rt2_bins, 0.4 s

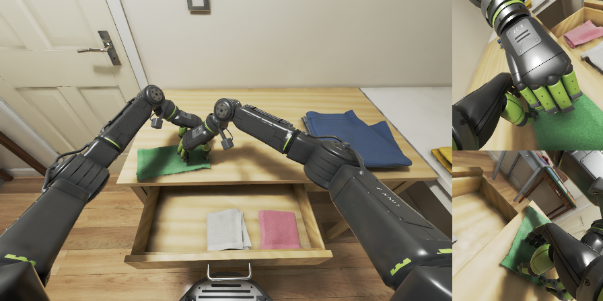R 514 107 831, 6 6 -100, -18 98 5, 48, tips 15 15 124, 21 78 125, 4 79 125, -12 79 122, -27 81 109. L 589 117 831, -6 -5 -100, -17 98 -4, 49, tips 15 -15 124, 21 -79 126, 4 -79 125, -13 -78 122, -28 -81 109. Base. Head 0 49. Camera 102 1 1346, 66 0 -75, 0 -100 0

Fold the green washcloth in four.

0 127 129 122 128 127 128 126 128 128 128 128 128 128 128 128 128 128 128 128 128 128 128 127 129 122 128 128 128 126 128 128 128 128 128 128 128 128 128 128 128 128 128 128 128 128 128 128 128 128
